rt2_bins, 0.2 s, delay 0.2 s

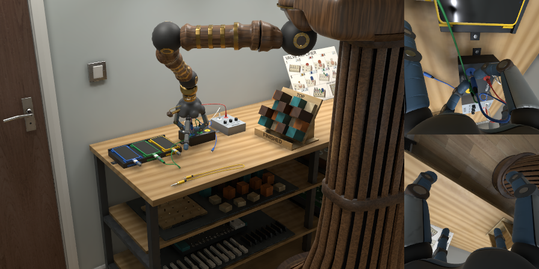R 411 -496 283, 0 0 -100, 0 100 0, 195, tips 0 -110 179, 109 0 179, 0 109 179, -109 0 179. L 624 432 65, 23 -13 -97, 52 86 1, 21, tips 0 20 163, 145 0 158, 0 -21 163, -146 0 158. Base. Camera -1331 1165 938, 85 -34 -39, -38 -93 -1

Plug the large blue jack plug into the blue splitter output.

0 128 128 128 128 128 128 0 128 128 128 128 128 128 128 128 128 128 128 128 129 128 133 134 139 128 229 128 128 128 128 128 128 128 129 128 128 128 128 128 128 128
